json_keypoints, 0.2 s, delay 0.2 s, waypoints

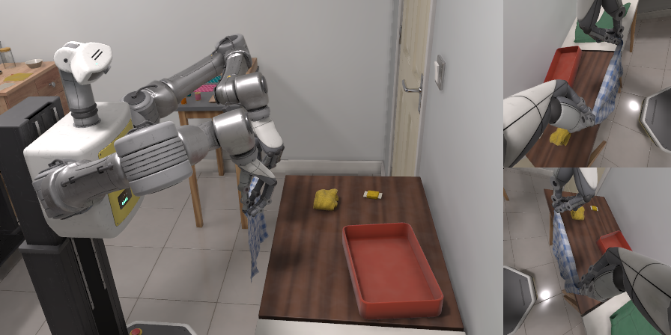R 460 -54 1014, -29 -23 -93, 73 57 -37, 0, tips 18 46 135, 26 55 136, 6 53 136, -11 52 132. L 460 160 1013, -29 23 -93, -73 57 37, 0, tips 18 -48 135, 23 -57 136, 6 -51 135, -11 -51 132. Base. Camera 670 -1062 1681, -17 86 -47, 99 15 -8
{"right": {"points": [494.9, -26.5, 1125.2, 452.6, -59.7, 1017.4, 467.2, -48.2, 1010.0], "thumb": [17.8, 46.3, 134.6], "index": [26.0, 55.2, 136.0], "middle": [5.5, 53.0, 135.8], "ring": [-11.1, 51.6, 131.6]}, "left": {"points": [495.5, 132.2, 1124.5, 453.1, 165.7, 1016.9, 467.7, 154.2, 1009.5], "thumb": [18.1, -48.1, 134.6], "index": [23.2, -56.8, 136.3], "middle": [6.4, -51.3, 135.1], "ring": [-11.4, -51.4, 131.8]}, "base": [0.0, 0.0, 0.000]}

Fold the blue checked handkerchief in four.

{"right": {"points": [494.9, -26.6, 1025.2, 452.6, -59.7, 917.4, 467.2, -48.2, 910.0], "thumb": [20.2, 68.1, 125.3], "index": [21.6, 40.4, 129.7], "middle": [6.0, 46.1, 132.9]}, "left": {"points": [495.5, 132.2, 1034.6, 453.1, 165.7, 926.9, 467.7, 154.2, 919.5], "thumb": [20.4, -68.0, 126.0], "index": [21.6, -41.4, 130.2], "middle": [5.7, -46.6, 132.4], "ring": [-11.4, -51.8, 131.8]}, "base": [-0.4, -0.8, 0.000]}
